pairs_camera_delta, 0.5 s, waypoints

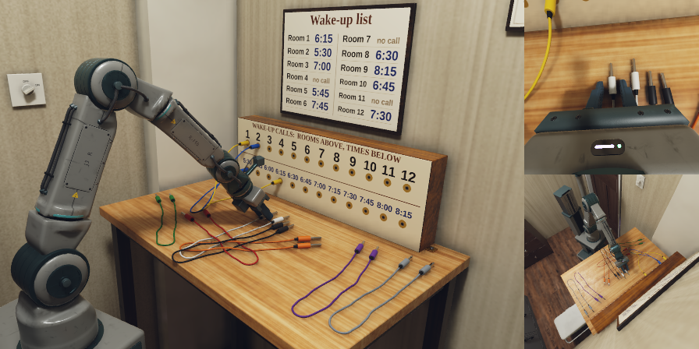R 6 113 1216, 47 60 65, 68 23 -70, 29. Camera 497, 2 -95 -31

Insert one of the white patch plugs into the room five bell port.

position x=+0 y=+2 z=+0 rotation rx=+0.3 ry=+0.4 rz=+0.4 grip=-29
